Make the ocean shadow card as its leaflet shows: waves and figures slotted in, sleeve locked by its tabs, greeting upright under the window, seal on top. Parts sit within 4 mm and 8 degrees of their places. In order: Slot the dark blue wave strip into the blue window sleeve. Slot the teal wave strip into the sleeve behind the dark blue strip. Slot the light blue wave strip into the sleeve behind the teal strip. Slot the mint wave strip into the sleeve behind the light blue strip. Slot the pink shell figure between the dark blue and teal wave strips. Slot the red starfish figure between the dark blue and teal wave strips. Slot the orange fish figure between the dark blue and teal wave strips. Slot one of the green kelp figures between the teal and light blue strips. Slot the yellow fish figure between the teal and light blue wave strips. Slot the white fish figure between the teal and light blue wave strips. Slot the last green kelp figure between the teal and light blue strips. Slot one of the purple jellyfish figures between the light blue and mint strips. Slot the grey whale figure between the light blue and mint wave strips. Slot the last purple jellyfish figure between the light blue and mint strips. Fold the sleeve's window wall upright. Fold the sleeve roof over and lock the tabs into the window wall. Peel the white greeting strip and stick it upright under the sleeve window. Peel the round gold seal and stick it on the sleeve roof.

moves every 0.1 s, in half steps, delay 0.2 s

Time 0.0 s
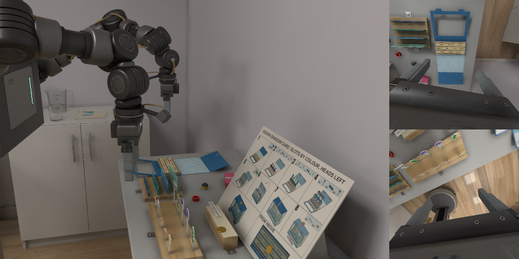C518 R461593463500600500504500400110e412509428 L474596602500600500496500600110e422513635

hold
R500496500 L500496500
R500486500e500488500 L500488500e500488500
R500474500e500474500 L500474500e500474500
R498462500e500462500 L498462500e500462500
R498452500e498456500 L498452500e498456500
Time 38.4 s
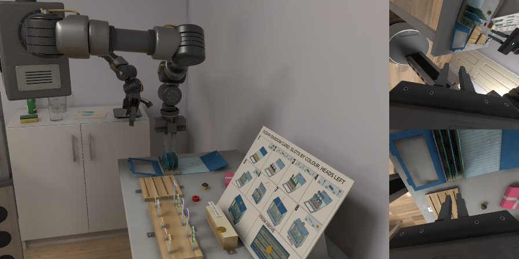C518 R477624573500600501597500526013e495522524 L432616641509556418531420449025e376530702

R495500388e508492399
R497500388
R497500390
R499500390500502500500
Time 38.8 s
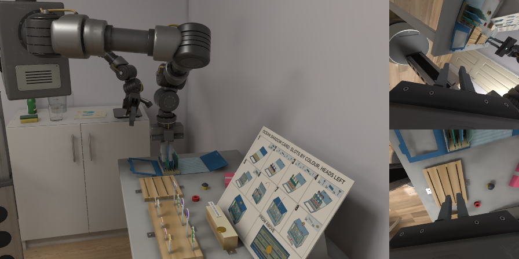C518 R476624550500600500597500525013e498521503 L432616642509556418531420449025e376530702

R499502390
R501502390e466510374
R503504389e456512371
R503504387e446504376
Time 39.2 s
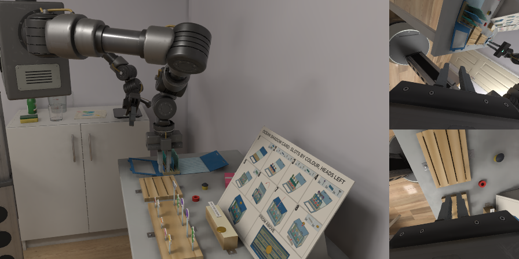C518 R476624527500600501597500525013e495521479 L432616642509556418531420449025e376530702

R505506391
R505508391
R507512391e421508394
R509516391
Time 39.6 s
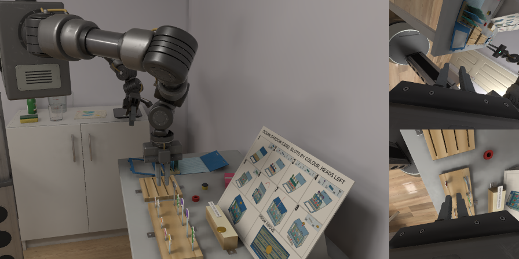C518 R477625504500600501597500525013e484522452 L432616641509556418531420449025e376530702

R511522391
R514528395
R513534411
R513540433
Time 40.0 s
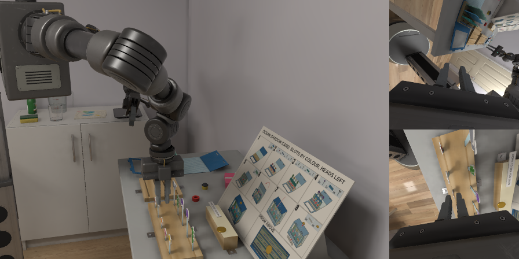C518 R478628481500600501597500525013e468522432 L432616641509556418531420449025e376530702

R509540459
R507534481
R502524496
hold
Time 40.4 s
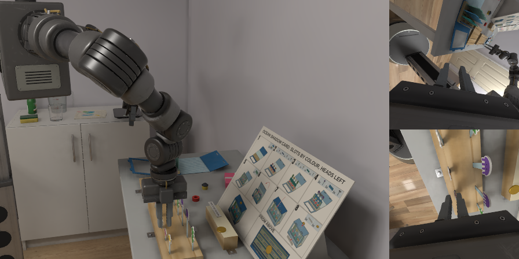C518 R481636466500600500597500525013e461523426 L432616641509556418531420449025e376530702

hold
hold
hold
R500500500500500500487
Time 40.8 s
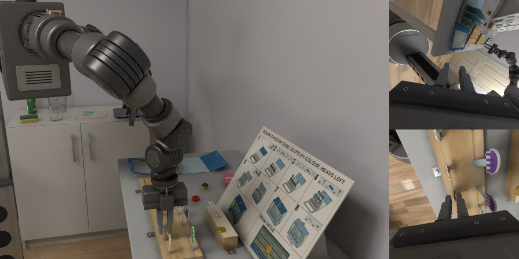C518 R481639466500600500597500525013e462524427 L432616641509556418531420449025e376530702

hold
R500500500
hold
R498496500
R498480500
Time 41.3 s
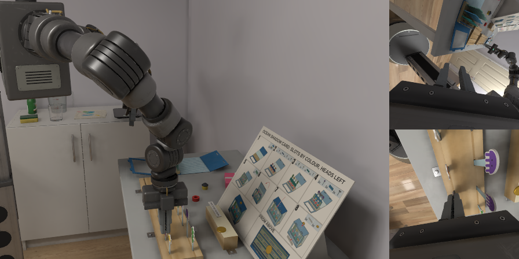C518 R481639466500600500597500525002e462524427 L432616641509556418531420449025e376530702

R498460500
R498446504
R499442512
R497448532
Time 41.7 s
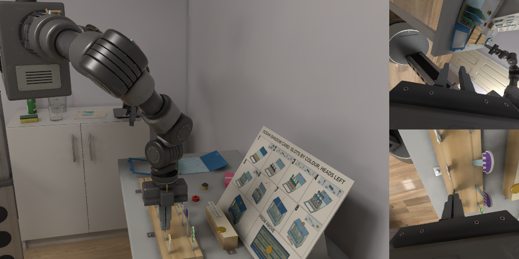C518 R481635466500600500597500525002e460523426 L432616641509556418531420449025e376530702

R495462559
R493476585
R492486603
R489492611e585506585
